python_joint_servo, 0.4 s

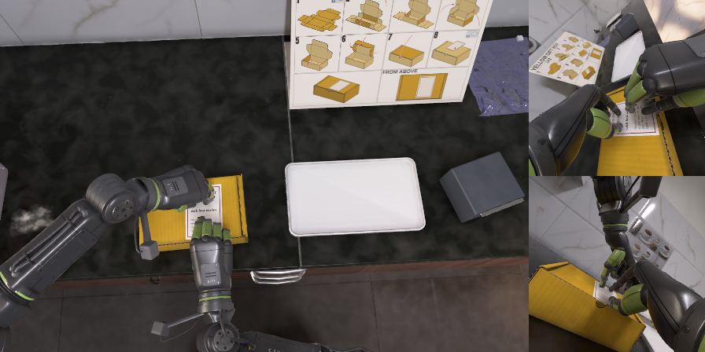R joints 20 1 -65 106 -62 -72 67, 471 71 936, 79 1 -61, 61 0 79, 4, tips 15 34 124, 15 62 125, 7 43 74, -10 40 66, -21 39 59. L joints 75 40 -80 91 97 -50 -28, 522 76 933, 6 -10 -99, -32 94 -12, 4, tips 8 -33 125, 16 -59 125, 6 -44 75, -10 -40 66, -22 -40 59. Torso joints 420. Base. Camera 253 -22 1842, 33 -4 -94, -11 -99 1
right.servo_j([0.344, 0.023, -1.132, 1.842, -1.083, -1.261, 1.175])
right.gripper.move(0.004)
right.move_thumb(0.015, 0.034, 0.124)
right.move_index(0.015, 0.062, 0.125)
right.move_middle(0.007, 0.043, 0.074)
right.move_ring(-0.010, 0.040, 0.066)
right.move_little(-0.021, 0.039, 0.059)
left.servo_j([1.311, 0.702, -1.393, 1.589, 1.687, -0.876, -0.493])
left.gripper.move(0.004)
left.move_thumb(0.008, -0.033, 0.125)
left.move_index(0.016, -0.059, 0.125)
left.move_middle(0.006, -0.044, 0.075)
left.move_ring(-0.010, -0.040, 0.066)
left.move_little(-0.022, -0.040, 0.059)
torso.move(0.420)
base.move(0.000, 0.000, 0.000)

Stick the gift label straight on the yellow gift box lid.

right.servo_j([0.344, 0.023, -1.132, 1.838, -1.080, -1.261, 1.174])
right.gripper.move(0.015)
right.move_thumb(0.015, 0.022, 0.126)
right.move_little(-0.021, 0.039, 0.060)
left.servo_j([1.299, 0.712, -1.402, 1.604, 1.689, -0.870, -0.490])
left.gripper.move(0.012)
left.move_thumb(0.022, -0.025, 0.127)
left.move_index(0.016, -0.060, 0.125)
left.move_middle(0.007, -0.044, 0.074)
left.move_ring(-0.010, -0.041, 0.066)
torso.move(0.419)
